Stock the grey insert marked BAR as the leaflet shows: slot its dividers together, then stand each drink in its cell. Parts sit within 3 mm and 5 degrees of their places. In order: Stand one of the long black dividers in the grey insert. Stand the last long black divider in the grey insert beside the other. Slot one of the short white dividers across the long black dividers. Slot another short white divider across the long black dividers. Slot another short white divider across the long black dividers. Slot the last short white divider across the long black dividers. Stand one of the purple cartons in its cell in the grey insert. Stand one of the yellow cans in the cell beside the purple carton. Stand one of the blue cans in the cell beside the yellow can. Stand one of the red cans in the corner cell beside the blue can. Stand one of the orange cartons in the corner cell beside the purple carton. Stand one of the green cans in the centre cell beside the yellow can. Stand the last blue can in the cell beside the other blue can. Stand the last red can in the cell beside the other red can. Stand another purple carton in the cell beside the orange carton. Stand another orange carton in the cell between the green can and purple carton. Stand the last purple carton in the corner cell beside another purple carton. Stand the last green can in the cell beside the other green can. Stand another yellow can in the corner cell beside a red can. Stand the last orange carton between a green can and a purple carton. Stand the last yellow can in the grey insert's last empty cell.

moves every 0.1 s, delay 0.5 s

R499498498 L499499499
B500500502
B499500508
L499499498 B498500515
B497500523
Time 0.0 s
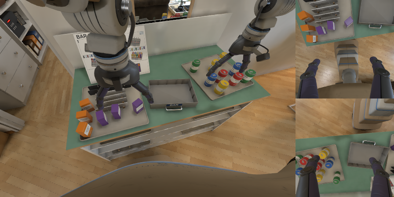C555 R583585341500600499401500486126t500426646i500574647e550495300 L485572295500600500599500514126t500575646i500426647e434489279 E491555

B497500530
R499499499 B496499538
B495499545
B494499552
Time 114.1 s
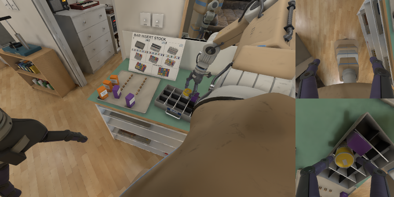C548 R566627381485599498508499400060t500461646i500538646e583516341 L446575267500600500565500576126t500575646i500426647e414499224 E450548

R556495467500501496500
R555498467500501495500
R555499466500501495500
R553501468501501495500
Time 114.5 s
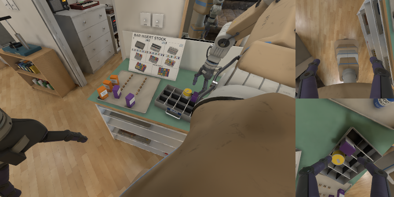C548 R581617372489599499508500400066t500458645i500541646e586504332 L446575267500600500565500576126t500575646i500426647e414499224 E450548

R546504472501501496500
R532507480500500497500
R518507488500500498500
R508504494
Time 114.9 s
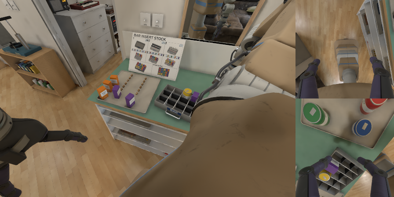C548 R605616358495600499506500400066t500458645i500541646e591501325 L446575267500600500565500576126t500575646i500426647e414500224 E450548

hold
hold
hold
hold
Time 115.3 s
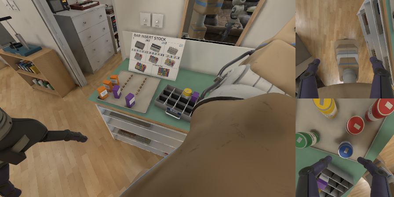C548 R619619350499600500506500400066t500458645i500541646e594503323 L446575267500600500565500576126t500575646i500426647e414500224 E450548

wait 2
R499507500500500499500
R498515501500501499500
R499518501
R500518500
R500514499
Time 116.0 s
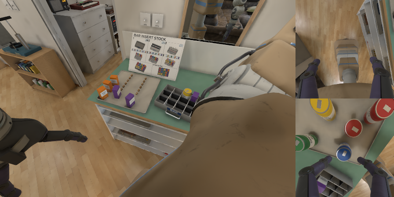C548 R620620350499600500505500400066t500458645i500541646e595503323 L446575267500600500565500576126t500575646i500426647e414500224 E450548

R500508498t500506501i500494501
R500503498t500512501i500488501
Rt500501500i500498500
Rt500505499i500492499
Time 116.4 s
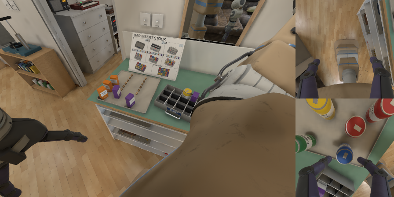C548 R619627350500600500504500400066t500458645i500541646e596510326 L446575267500600500565500576126t500575646i500426647e414500224 E450548

R500498499t500509498i500487497
Rt500515497i500479495
hold
Rt500513497
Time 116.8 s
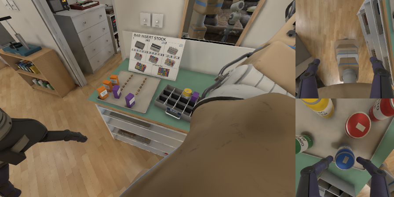C548 R619630350500600500504500400051t500466646i500534647e596512327 L446575267500600500565500576126t500575646i500426647e414500224 E450548

R500497499
R500489499
R499479499
R495464501
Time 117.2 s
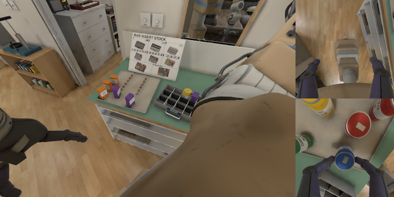C548 R619630350500600500504500400047t500468646i500532646e596512327 L446575267500600500565500576126t500575646i500426647e414500224 E450548

R489453505
R473451514
R457458523499499500500
R446468530
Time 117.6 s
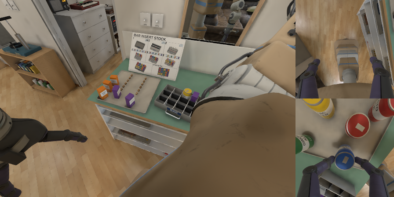C548 R619626350500600500504500400047t500468646i500532646e595508325 L446574267500600500565500576126t500575646i500426647e414500224 E450548

R442479533500499501500
R441488533
R441493533500499501500
R439496534
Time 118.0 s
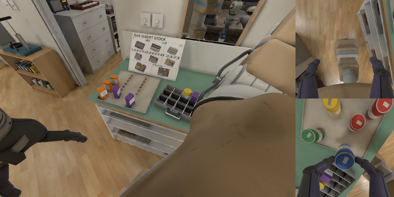C548 R608608357501600500505500400047t500468646i500532646e587494322 L446575267500600500565500576126t500575646i500426647e414500224 E450548

R439498534e470510527
R443500531501499501500
R447503528
R464506519501499501500
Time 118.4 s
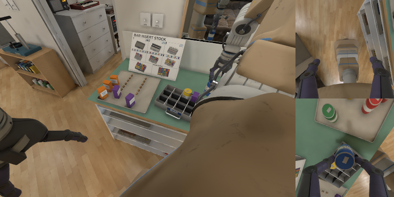C548 R583602372501600499506499400047t500468646i500532646e577492329 L446575267500600500565500576126t500575646i500426647e414499224 E450548

R479507511
R491503504
hold
hold
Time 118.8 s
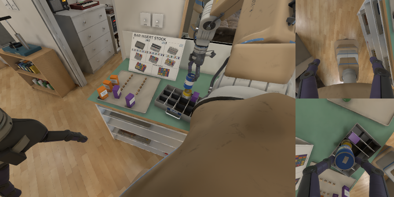C548 R559603386501600499507499400047t500468646i500532646e565496339 L446575267500600500565500576126t500575646i500426647e414499224 E450548

hold
hold
hold
hold
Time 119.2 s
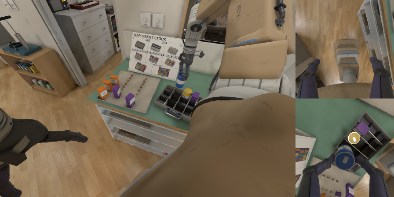C548 R553606389500600499508499400047t500468646i500532646e561499342 L446575267500600500565500576126t500575646i500426647e414499224 E450548

R501503498
R501509498501500500500
R500514498
R500517498
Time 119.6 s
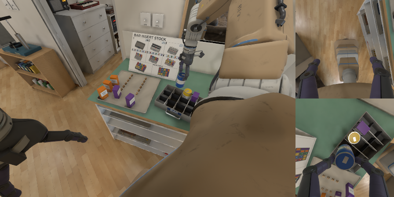C548 R553606389500600500508500400047t500468646i500532646e561499342 L446575267500600500565500576126t500575646i500426647e414499224 E450548

R500518498
R500519499
R501519498
R500518498
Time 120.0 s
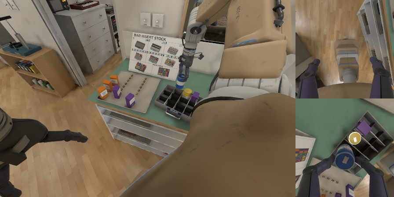C548 R553610389500600500508500400047t500468646i500532646e562502344 L446575267500600500565500576126t500575646i500426647e414499224 E450548

R500517498
R500516499
R500514499
R501511498
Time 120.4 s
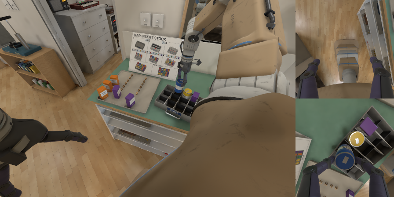C548 R553620389500600500508500400047t500468646i500532646e562508347 L446575267500600500565500576126t500575646i500426647e414499224 E450548

R501505498
hold
hold
hold
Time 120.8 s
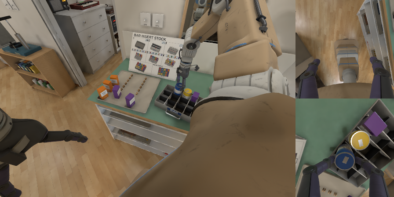C548 R553628389500600500508500400047t500468646i500532646e561514350 L446575267500600500565500576126t500575646i500426647e414499224 E450548

hold
R500501498500500501500
R499503498t500510498i500486497
Rt500503499i500495499
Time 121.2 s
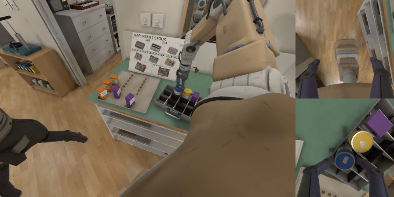C548 R553630389500600500508500400047t500468646i500532646e561516350 L446575267500600500565500576126t500575646i500426647e414499224 E450548

R500499499t500499500i500501500
Rt500497500i500503500
Rt500495500i500505500
hold
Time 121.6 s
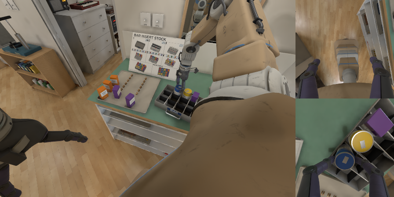C548 R553631389499600500508500400047t500468646i500532646e561517350 L446575267500600500565500576126t500575646i500426647e414499224 E450548

hold
hold
R500496498
R500489498
R502481497t500496500i500504500
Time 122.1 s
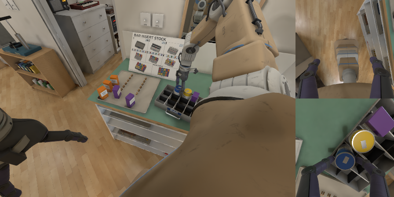C548 R553631389499600500508500400057t500463646i500536646e561517351 L446575267500600500565500576126t500575646i500426647e414499224 E450548

R512471492
R525466486500500499500e513473485
R541473478500500498500e517475482
R555482471500500497500
R561492468500501497500
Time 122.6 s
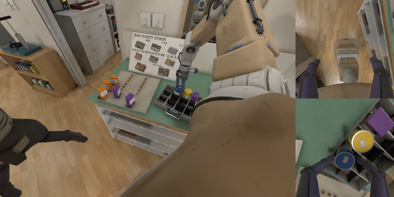C548 R553629389499600500508500400059t500462646i500537646e562514349 L446575267500600500565500576126t500575646i500426647e414499224 E450548

R561497468499501497500
R561499467499501496500
R561498467500501496500
R561498468500500496500
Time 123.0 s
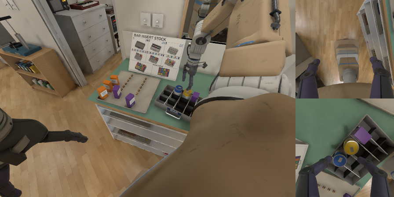C548 R566617382501600501508501400066t500458646i500541646e571502341 L446575267500600500565500576126t500575646i500426647e415500224 E450548

R561498468500501496500
R561498468500501496500
R562499467500501497500
R558501469500501497500
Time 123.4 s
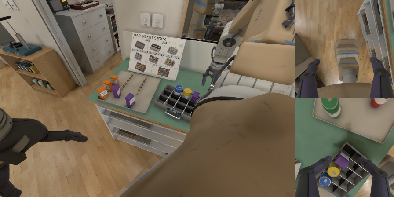C548 R593616369505600501507501400066t500458646i500541646e580499333 L446575267500600500565500576126t500575646i500426647e414500224 E450548

R553504471500501496500
R537507479
R522507488500500498500
R509504494
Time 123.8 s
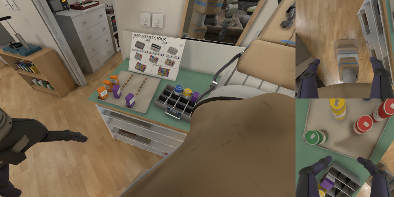C548 R620616355510600501506500400066t500458646i500541646e588501328 L446575267500600500565500576126t500575646i500426647e414500224 E450548

hold
hold
hold
hold
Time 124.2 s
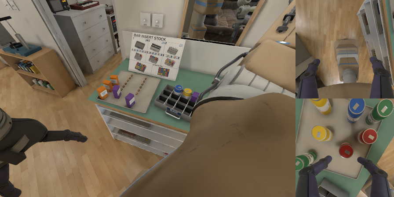C548 R639619345513599501505500400066t500458646i500541646e594507327 L446574267500600500565500576126t500575646i500426647e414500224 E450548

hold
hold
R500507500
R499515501
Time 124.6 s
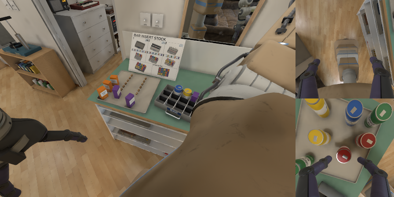C548 R640620345514599501505500400066t500458646i500541646e594508327 L446575267500600500565500576126t500575646i500426647e414500224 E450548

R499519501
R499518500
R499513499
R500508498t500506500i500494500
Rt500512500i500488500
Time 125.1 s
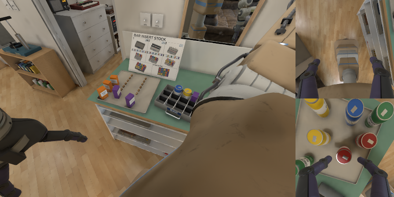C548 R640623345514599501505500400066t500458646i500541646e595510328 L446575267500600500565500576126t500575646i500426647e414500224 E450548

R500500499t500505500i500496500
Rt500504500i500493500
Rt500507499i500488498
Rt500513498i500481496
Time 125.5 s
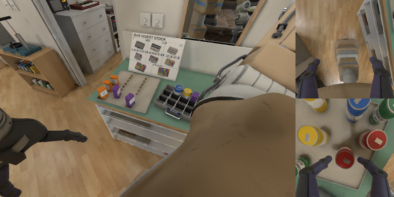C548 R640630345514599501505500400064t500459646i500540646e596516329 L446574267500600500565500576126t500575646i500426647e414500224 E450548

R500497499
R500491499t500513497i500481496
R500483499t500513497
R498469500
R494456503
R486449510500499500500
